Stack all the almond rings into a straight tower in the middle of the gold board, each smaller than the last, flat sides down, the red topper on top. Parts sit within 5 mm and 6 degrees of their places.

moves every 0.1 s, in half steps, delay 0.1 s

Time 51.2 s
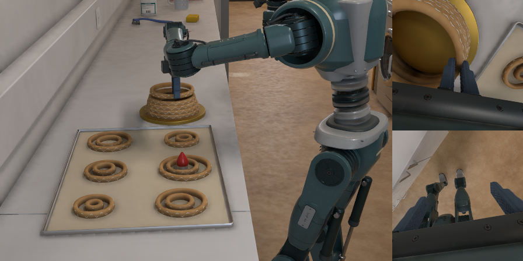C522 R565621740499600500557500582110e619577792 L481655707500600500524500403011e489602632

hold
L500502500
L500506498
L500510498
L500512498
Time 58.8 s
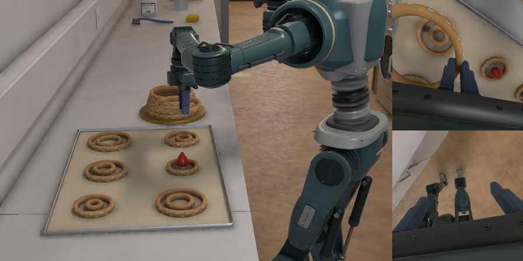C522 R565621740499600500557500582110e619577792 L488646651500600499533499406011e501593577

L491500610502494500500e443524605
L491502610502496500500e453524605
L491504610502496500500
L493506612500496500500
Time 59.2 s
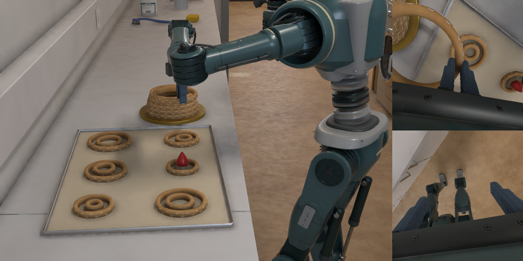C522 R565621740499600500557500582110e619577792 L486646674501600500537499407011e491598600

L491506612500494502500
L491510610502494502500
L491512608502496500500
L494516596502496500500
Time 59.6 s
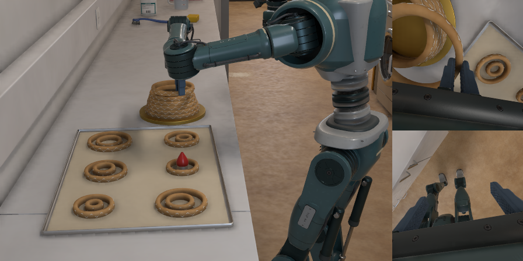C522 R565621740499600500557500582110e619577792 L484648698501600499541499409011e488600624

L494520574
L495518544
L498508518
hold
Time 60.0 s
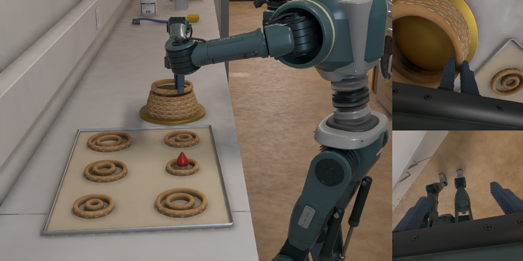C522 R565621740499600500557500582110e619577792 L483651709500600500542499409011e489601634

hold
L500500500
hold
L500502500
L498506500
L498510500
